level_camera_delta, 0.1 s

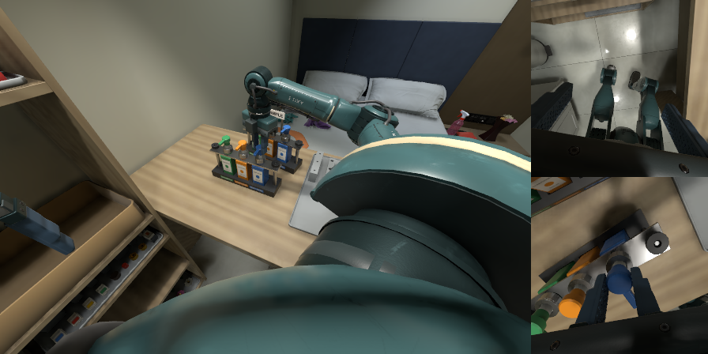R -19 356 501, -1 100 0, 72 1 -69, 28. L -295 214 55, 0 100 1, 71 0 71, 110. Base. Head -45 45. Camera 545, 0 70 71, 100 0 0

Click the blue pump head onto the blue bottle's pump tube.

R500518501499500499491 L500501502500500500500 B500500500 E501500
